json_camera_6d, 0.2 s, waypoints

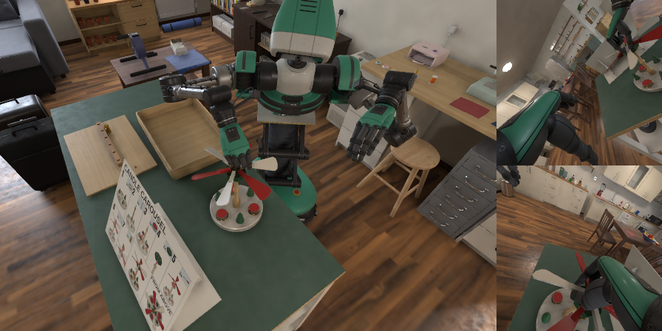R -2 -3 811, 22 65 72, 27 67 -69, 0, tips 16 36 125, 16 56 126, 6 44 65, -10 42 58, -22 41 52. L 318 -42 755, -11 92 39, 69 -21 69, 96, tips 15 12 123, 21 -106 124, 4 -106 125, -13 -107 122, -28 -104 102. Base. Camera 834, 2 -67 -74
{"right": {"position": [-0.002, -0.003, 0.811], "rotation": [0.938, -0.346, 0.029, 0.269, 0.672, -0.690], "gripper": 0.000, "thumb": [0.016, 0.036, 0.125], "index": [0.016, 0.056, 0.126], "middle": [0.006, 0.044, 0.065], "ring": [-0.010, 0.042, 0.058], "little": [-0.022, 0.041, 0.052]}, "left": {"position": [0.318, -0.042, 0.755], "rotation": [-0.712, -0.342, 0.613, 0.694, -0.211, 0.689], "gripper": 0.096, "thumb": [0.015, 0.012, 0.123], "index": [0.021, -0.106, 0.124], "middle": [0.004, -0.106, 0.125], "ring": [-0.013, -0.107, 0.122], "little": [-0.028, -0.104, 0.102]}, "base": [0.000, 0.000, 0.000]}

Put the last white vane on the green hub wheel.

{"right": {"position": [-0.002, -0.003, 0.810], "rotation": [0.931, -0.365, 0.004, 0.267, 0.674, -0.689], "gripper": 0.000, "thumb": [0.016, 0.054, 0.119], "index": [0.019, 0.039, 0.119], "middle": [0.006, 0.044, 0.064], "ring": [-0.010, 0.043, 0.057], "little": [-0.021, 0.041, 0.052]}, "left": {"position": [0.318, -0.042, 0.755], "rotation": [-0.712, -0.342, 0.613, 0.694, -0.211, 0.689], "gripper": 0.096, "thumb": [0.015, 0.012, 0.123], "index": [0.021, -0.106, 0.124], "middle": [0.004, -0.106, 0.125], "ring": [-0.013, -0.107, 0.122], "little": [-0.028, -0.104, 0.102]}, "base": [0.000, 0.000, 0.000]}
